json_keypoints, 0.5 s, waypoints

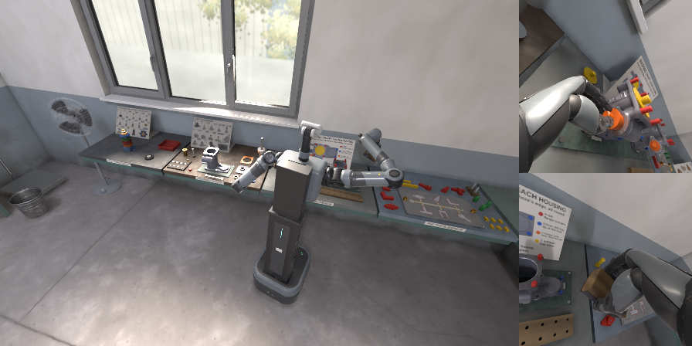R 519 -360 379, 0 -1 -100, 94 -34 0, 42, tips 16 15 124, 26 73 125, 6 73 124, -15 73 121. L 422 257 128, 32 -95 -2, -91 -32 26, 8, tips 16 -33 123, 24 -58 124, 6 -57 124, -14 -43 57. Base. Camera -1108 -287 1221, 72 36 -60, 47 -88 4
{"right": {"points": [519.4, -358.7, 498.8, 490.1, -348.9, 378.7, 548.2, -370.2, 378.8], "thumb": [16.2, 14.5, 123.6], "index": [25.9, 72.7, 124.6], "middle": [5.6, 73.0, 123.9], "ring": [-14.9, 72.7, 120.7]}, "left": {"points": [382.6, 370.6, 130.6, 408.9, 252.7, 131.3, 434.1, 261.5, 124.2], "thumb": [16.5, -33.3, 122.8], "index": [24.5, -57.8, 124.2], "middle": [5.6, -57.2, 124.3], "ring": [-13.5, -42.5, 56.7]}, "base": [0.0, 0.0, 0.000]}

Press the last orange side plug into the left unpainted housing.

{"right": {"points": [519.3, -358.7, 499.1, 497.0, -351.5, 379.1, 541.0, -367.6, 379.1], "thumb": [18.2, 49.5, 114.6], "index": [22.9, 53.7, 119.5], "middle": [7.6, 64.1, 121.0], "ring": [-12.9, 67.5, 119.4]}, "left": {"points": [388.2, 347.1, 130.6, 418.1, 230.4, 130.3, 436.3, 236.8, 125.2], "thumb": [18.0, -56.3, 113.9], "index": [23.5, -45.1, 119.3], "middle": [5.6, -44.4, 117.5], "ring": [-13.3, -41.7, 57.3]}}
